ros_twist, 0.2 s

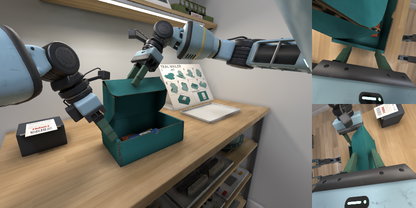R 570 -60 1030, 2 66 -75, 99 -9 -6, 44. L 536 53 905, -5 -44 -90, -100 9 1, 69. Base. Camera 166 203 1086, 71 -65 -26, -68 -73 -1

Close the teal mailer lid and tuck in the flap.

right_twist: {linear: {x: -0.118, y: 0.017, z: -0.068}, angular: {x: -0.36, y: -0.53, z: -0.01}}
right_gripper: {position: 0.043}
left_twist: {linear: {x: 0.000, y: 0.000, z: 0.000}, angular: {x: 0.00, y: 0.00, z: 0.00}}
left_gripper: {position: 0.069}
cmd_vel: {linear: {x: 0.000, y: 0.000}, angular: {z: 0.00}}
